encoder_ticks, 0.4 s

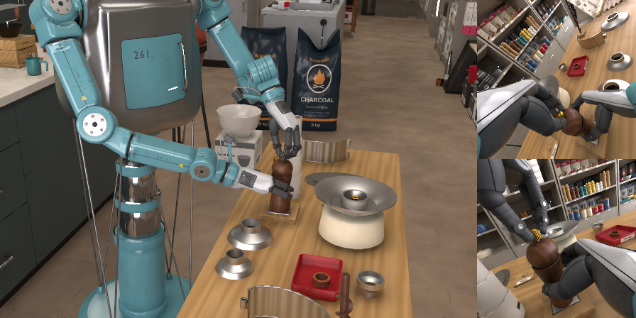R joints 30 1 -55 60 34 -9 58, 492 134 862, 2 87 -49, 100 -1 2, 38, tips 15 20 125, 21 72 125, 4 74 125. L joints 30 19 -35 109 10 -88 35, 491 135 959, 0 1 -100, -100 6 0, 9, tips 15 -35 123, 24 -59 125, 5 -59 124. Torso joints 398. Base. Camera 1386 -862 1490, -67 63 -38, 68 73 2
2391,2063,1422,2732,2438,1948,2711,38,15,20,125,21,72,125,4,74,125,2387,2267,1646,3291,2162,1047,2451,9,15,-35,123,24,-59,125,5,-59,124,398,0,0,2048

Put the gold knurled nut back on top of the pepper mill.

2392,2063,1422,2732,2439,1948,2711,23,16,40,120,21,61,123,4,66,123,2485,2395,1628,3161,2681,1229,1853,0,15,-51,117,22,-52,122,5,-51,121,398,0,0,2048
